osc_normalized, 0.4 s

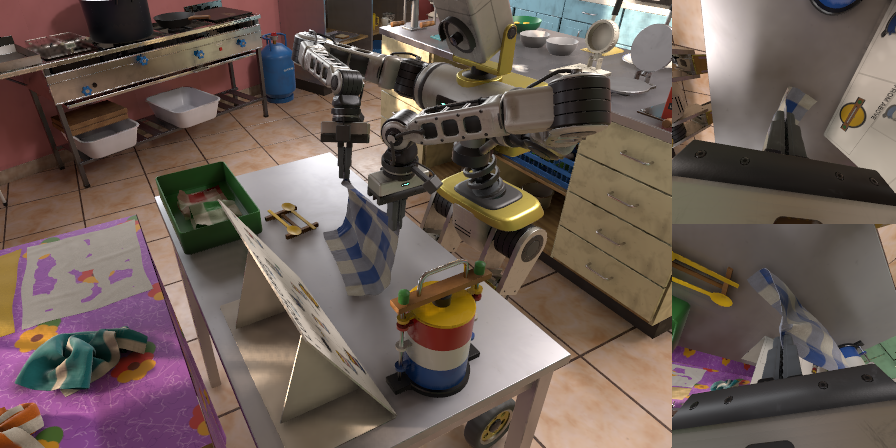R 352 -99 191, 26 30 -92, -75 66 1, 2. L 378 131 184, 0 -5 -100, 100 -10 1, 2. Base. Camera 920 800 757, -43 -71 -56, -84 53 -4

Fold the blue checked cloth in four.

[-0.175, 0.019, -0.181, -0.098, 0.081, -0.005, 0.99, -0.177, 0.021, -0.181, 0.000, 0.000, 0.000, 1.00, 0.000, 0.000, 0.000]
